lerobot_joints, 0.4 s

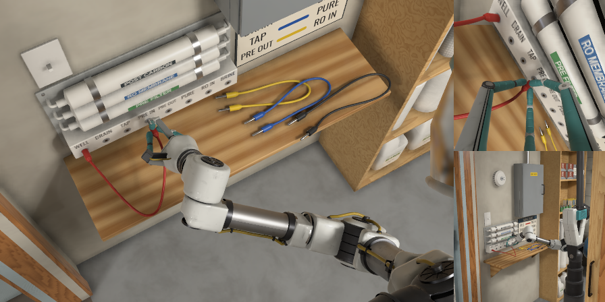R joints 29 11 -50 104 -12 -75 113, 694 5 884, 81 8 -58, 34 -87 36, 9, tips 0 -14 199, 6 3 198, -10 8 200. Torso joints 355. Base. Camera 61 162 2092, 37 -21 -90, -49 -87 0
{"j1.pos": 29.0, "j2.pos": 11.2, "j3.pos": -50.2, "j4.pos": 103.8, "j5.pos": -11.8, "j6.pos": -74.6, "j7.pos": 112.6, "grip.pos": 5, "thumb_x.pos": 0.0, "thumb_y.pos": -13.8, "thumb_z.pos": 199.3, "index_x.pos": 5.8, "index_y.pos": 2.7, "index_z.pos": 197.6, "middle_x.pos": -10.4, "middle_y.pos": 7.8, "middle_z.pos": 199.6, "t1.pos": 354.6, "forward.pos": 0.0, "left.pos": 0.0, "turn_left.pos": 0.0}

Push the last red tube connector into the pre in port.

{"j1.pos": 19.1, "j2.pos": 12.0, "j3.pos": -43.4, "j4.pos": 105.6, "j5.pos": -16.9, "j6.pos": -56.3, "j7.pos": 123.3, "grip.pos": 9, "thumb_x.pos": 0.0, "thumb_y.pos": -17.3, "thumb_z.pos": 199.5, "index_x.pos": 8.2, "index_y.pos": 4.2, "index_z.pos": 197.6, "middle_x.pos": -13.6, "middle_y.pos": 9.5, "middle_z.pos": 199.8, "t1.pos": 354.5, "forward.pos": 0.0, "left.pos": 0.1, "turn_left.pos": 0.0}
